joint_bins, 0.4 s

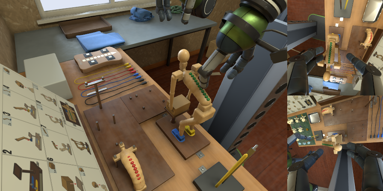R joints -19 12 128 53 -108 136, 426 18 424, 3 22 -98, 8 -97 -22, 60, tips 0 -39 145, 12 38 146, -12 38 146. L joints -5 -11 140 0 -94 -165, 390 173 334, -8 -17 -98, 99 12 -10, 57, tips 0 38 145, 12 -37 147, -12 -37 146. Torso joints 816. Base. Camera 669 382 558, -30 -66 -69, -92 40 2

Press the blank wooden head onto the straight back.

128 129 127 128 128 128 121 128 128 128 128 128 128 128 128 128 128 128 128 128 129 128 116 128 128 128 128 128 128 128 128 128 128 128 128 128
